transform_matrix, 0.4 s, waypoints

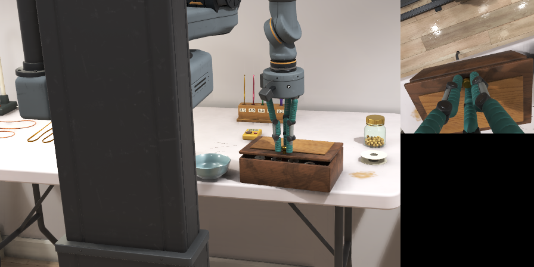R 484 -168 108, 0 0 -100, -42 91 0, 17. Base. Camera -1093 -476 679, 90 30 -31, 30 -95 -5
matrix: -0.909 -0.416 0.004 0.484 -0.416 0.909 0.000 -0.168 -0.003 -0.002 -1.000 0.108; gripper: 0.017
base: 0.000 0.000 0.000

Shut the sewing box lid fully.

matrix: -0.909 -0.417 0.000 0.482 -0.417 0.909 -0.001 -0.168 0.001 -0.001 -1.000 0.101; gripper: 0.014
